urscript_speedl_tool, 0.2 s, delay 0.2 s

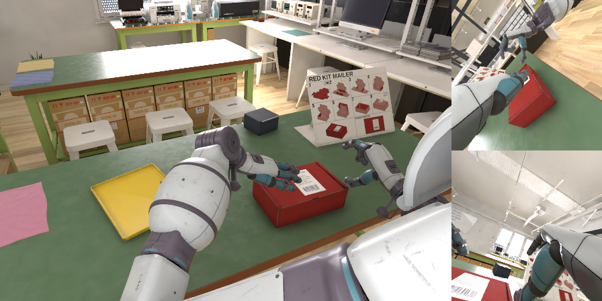R 368 520 783, -39 47 79, -3 -87 50, 59, tips 19 -4 150, 21 98 155, 9 54 93. L 94 581 704, -1 97 26, -93 9 -36, 34, tips 72 -128 91, 40 -175 121, 7 -189 126. Base. Camera 685, 0 53 85, 100 1 0

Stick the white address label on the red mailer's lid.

speedl(in_tool([-0.102, 0.110, -0.073, 0.00, 0.00, 0.00]), a=5) # right
rq_move(174) # right
set_thumb([0.004, 0.013, 0.003]) # right
set_index([0.000, 0.000, 0.000]) # right
set_middle([0.000, 0.000, 0.000]) # right
speedl(in_tool([0.002, 0.177, -0.128, 0.00, 0.00, 0.00]), a=5) # left
rq_move(181) # left
set_thumb([0.000, 0.000, 0.000]) # left
set_index([0.000, 0.000, 0.000]) # left
set_middle([0.000, 0.000, 0.000]) # left
set_base([0.000, 0.000, 0.00])
